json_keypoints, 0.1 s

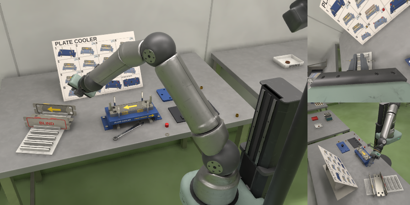R 422 -591 155, 30 -76 -57, -74 19 -64, 9. Camera 461 558 856, -27 -77 -57, -95 32 2
{"arm": {"points": [386.4, -499.1, 223.5, 433.1, -593.6, 164.3, 411.6, -588.0, 145.6]}}

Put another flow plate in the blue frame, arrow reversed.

{"arm": {"points": [405.9, -527.3, 225.8, 470.9, -604.6, 159.2, 445.8, -606.8, 143.9]}}
